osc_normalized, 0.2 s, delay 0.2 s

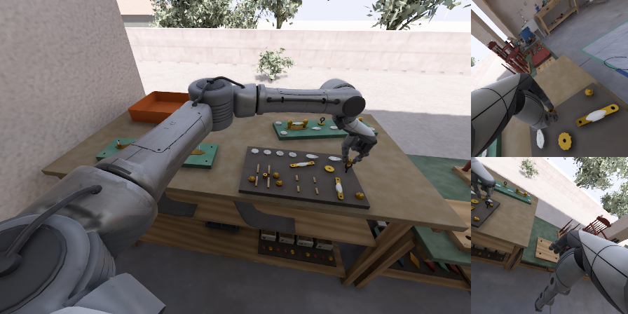R 502 -453 253, 0 0 -100, 100 0 0, 104, tips 9 -10 133, 25 112 135, 7 113 135, -11 113 131. L 733 -57 87, 0 0 -100, -34 94 0, 1, tips 17 -38 134, 17 -63 136, 7 -49 68, -12 -46 60. Base. Head 29 39. Camera 130 39 484, 68 39 -63, 49 -87 0

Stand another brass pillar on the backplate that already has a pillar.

[-0.001, 0.003, 0.002, 0.000, 0.000, 0.000, -1.00, 0.000, 0.000, 0.000, 0.000, 0.000, 0.000, 0.000, 0.000, 0.000, 0.000, 0.000, 0.000, -0.096, 0.289, 0.016, 0.000, 0.000, 0.000, 0.99, 0.000, 0.000, 0.000, 0.000, 0.000, 0.000, 0.000, 0.000, 0.000, 0.000, 0.000, 0.000, 0.000, 0.000, 0.000, 0.000, 0.000]
